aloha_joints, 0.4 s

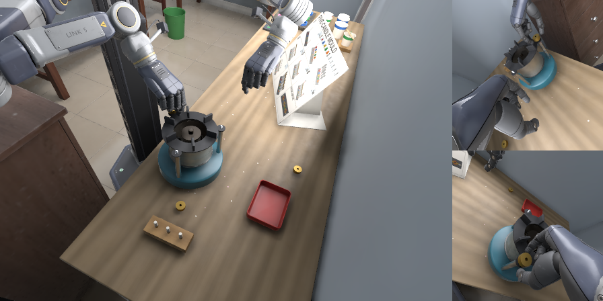R joints 27 83 -95 131 45 -84 82, 341 -16 172, -1 0 -100, 91 41 0, 19, tips 15 23 124, 15 71 125, 6 43 74, -10 40 66, -21 40 59. L joints 79 78 -83 108 108 -75 -48, 385 234 193, 0 0 -100, -26 97 0, 21, tips 15 -22 124, 15 -72 125, 6 -44 74, -10 -40 66, -21 -39 59. Torso joints 588. Base. Camera 847 -221 649, -48 41 -77, 55 83 10
[1.378, 1.369, -1.452, 1.890, 1.887, -1.302, -0.845, 0.22, 0.015, -0.022, 0.124, 0.015, -0.072, 0.125, 0.006, -0.044, 0.074, -0.010, -0.040, 0.066, -0.021, -0.039, 0.059, 0.474, 1.447, -1.664, 2.290, 0.780, -1.472, 1.427, 0.20, 0.015, 0.023, 0.124, 0.015, 0.071, 0.125, 0.006, 0.043, 0.074, -0.010, 0.040, 0.066, -0.021, 0.040, 0.059, 0.588, 0.000, 0.000, 0.000]

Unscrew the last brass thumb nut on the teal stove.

[1.378, 1.372, -1.449, 1.892, 1.890, -1.304, -0.843, 0.21, 0.015, -0.022, 0.124, 0.015, -0.071, 0.125, 0.006, -0.044, 0.074, -0.010, -0.040, 0.066, -0.021, -0.039, 0.059, 0.234, 1.461, -1.655, 2.219, 0.822, -1.815, 1.902, 0.21, 0.015, 0.023, 0.124, 0.015, 0.071, 0.125, 0.006, 0.043, 0.074, -0.010, 0.040, 0.065, -0.021, 0.039, 0.060, 0.587, 0.000, 0.000, 0.000]
